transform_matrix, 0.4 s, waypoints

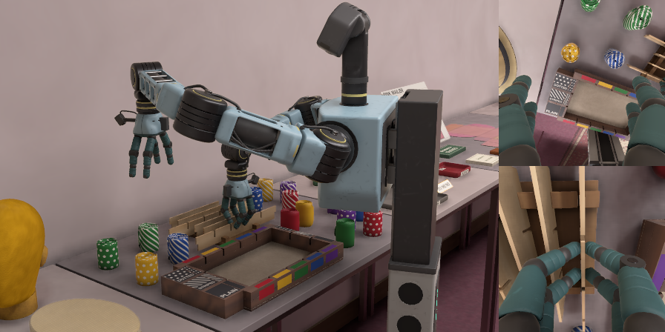R 422 -177 867, 0 0 -100, -93 37 0, 1, tips 19 -7 131, 19 9 131, -19 10 131, -19 -7 131. L 521 156 1116, 0 0 -100, 0 -100 0, 112, tips 19 66 131, 19 -66 131, -19 -66 131, -19 66 131. Base. Camera -239 1597 1536, 32 -91 -25, -94 -33 -2
right matrix: -0.370 -0.929 0.000 0.422 -0.929 0.370 0.000 -0.177 0.000 0.000 -1.000 0.867; gripper: 0.001; thumb: 0.019 -0.007 0.131; index: 0.019 0.009 0.131; middle: -0.019 0.010 0.131; ring: -0.019 -0.007 0.131
left matrix: 1.000 0.001 -0.002 0.521 0.001 -1.000 0.000 0.156 -0.002 0.000 -1.000 1.116; gripper: 0.112; thumb: 0.019 0.066 0.131; index: 0.019 -0.066 0.131; middle: -0.019 -0.066 0.131; ring: -0.019 0.066 0.131
base: 0.000 0.000 0.000

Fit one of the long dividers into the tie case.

right matrix: -0.373 -0.928 0.001 0.401 -0.928 0.373 0.011 -0.149 -0.011 0.004 -1.000 0.937; gripper: 0.000; thumb: 0.019 0.008 0.123; index: 0.019 -0.013 0.119; middle: -0.019 -0.013 0.119; ring: -0.019 0.013 0.120
left matrix: 1.000 0.001 -0.001 0.521 0.001 -1.000 0.000 0.155 -0.001 0.000 -1.000 1.116
